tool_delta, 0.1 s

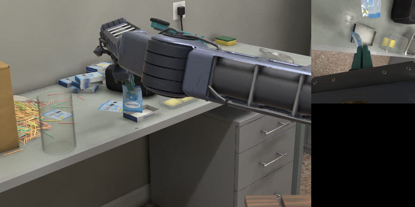R -93 516 1564, 12 86 50, 21 -51 83, 2. Camera 648, -1 35 94, 100 3 0

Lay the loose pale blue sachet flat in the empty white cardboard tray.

R488540528500483528501
